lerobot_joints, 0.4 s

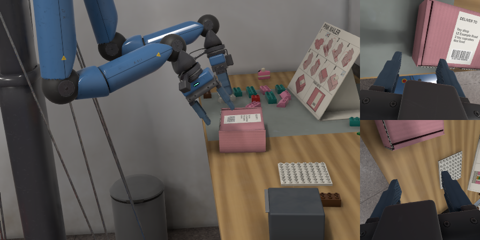R joints -27 -11 116 -18 -78 -56, 450 -98 145, 53 -6 -85, 84 -10 53, 70. L joints 2 3 102 14 -92 -7, 502 177 126, 23 -24 -94, -14 -97 21, 61. Torso joints 788. Base. Camera 343 -1492 611, 0 95 -33, 100 -2 -6
{"right_j1.pos": -27.3, "right_j2.pos": -10.9, "right_j3.pos": 115.7, "right_j4.pos": -17.5, "right_j5.pos": -77.9, "right_j6.pos": -56.3, "right_grip.pos": 75, "left_j1.pos": 2.3, "left_j2.pos": 2.8, "left_j3.pos": 101.9, "left_j4.pos": 14.4, "left_j5.pos": -91.6, "left_j6.pos": -6.7, "left_grip.pos": 65, "t1.pos": 787.6, "forward.pos": 0.0, "left.pos": 0.0, "turn_left.pos": 0.0}

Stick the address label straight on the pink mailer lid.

{"right_j1.pos": -27.2, "right_j2.pos": -10.8, "right_j3.pos": 115.6, "right_j4.pos": -17.6, "right_j5.pos": -77.9, "right_j6.pos": -56.3, "right_grip.pos": 75, "left_j1.pos": 8.1, "left_j2.pos": -2.2, "left_j3.pos": 107.2, "left_j4.pos": 6.9, "left_j5.pos": -81.6, "left_j6.pos": -14.5, "left_grip.pos": 74, "t1.pos": 787.6, "forward.pos": 0.1, "left.pos": 0.0, "turn_left.pos": 0.0}
